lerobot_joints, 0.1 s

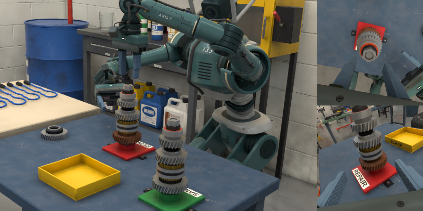R joints 74 21 -79 85 -57 29 -51, 511 134 915, 10 96 -26, 100 -10 0, 90. L joints 123 35 -103 69 113 -106 -126, 521 248 1059, 0 -1 -100, 35 -94 1, 48. Torso joints 259. Base. Camera 1039 1483 1362, -43 -85 -29, -90 44 4
{"right_j1.pos": 73.8, "right_j2.pos": 21.1, "right_j3.pos": -79.0, "right_j4.pos": 85.5, "right_j5.pos": -56.9, "right_j6.pos": 28.7, "right_j7.pos": -50.9, "right_grip.pos": 82, "left_j1.pos": 123.3, "left_j2.pos": 35.4, "left_j3.pos": -102.6, "left_j4.pos": 68.9, "left_j5.pos": 113.1, "left_j6.pos": -105.9, "left_j7.pos": -125.6, "left_grip.pos": 44, "t1.pos": 259.0, "forward.pos": 0.0, "left.pos": 0.0, "turn_left.pos": 0.0}

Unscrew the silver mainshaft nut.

{"right_j1.pos": 73.8, "right_j2.pos": 21.2, "right_j3.pos": -79.0, "right_j4.pos": 85.5, "right_j5.pos": -56.9, "right_j6.pos": 28.7, "right_j7.pos": -50.9, "right_grip.pos": 82, "left_j1.pos": 120.6, "left_j2.pos": 37.2, "left_j3.pos": -102.7, "left_j4.pos": 71.4, "left_j5.pos": 111.3, "left_j6.pos": -103.2, "left_j7.pos": -125.4, "left_grip.pos": 44, "t1.pos": 259.1, "forward.pos": 0.0, "left.pos": 0.0, "turn_left.pos": 0.0}
